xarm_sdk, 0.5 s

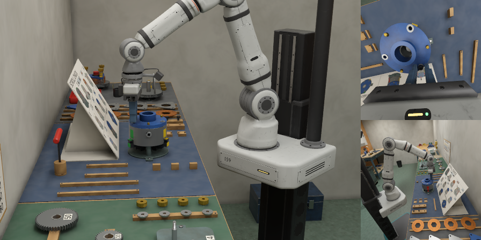R 463 -210 132, 0 0 -100, 74 68 0, 19. Base. Camera 1477 1013 611, -68 -67 -29, -71 71 1
arm.set_servo_cartesian([463.2, -210.4, 132.5, -179.9, -0.1, 132.5])
arm.set_gripper_position(145)
base.move(0.0, 0.0, 0.0)

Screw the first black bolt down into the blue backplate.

arm.set_servo_cartesian([463.3, -210.4, 133.3, -179.9, -0.1, 133.1])
arm.set_gripper_position(0)
base.move(-0.1, 0.0, 0.0)
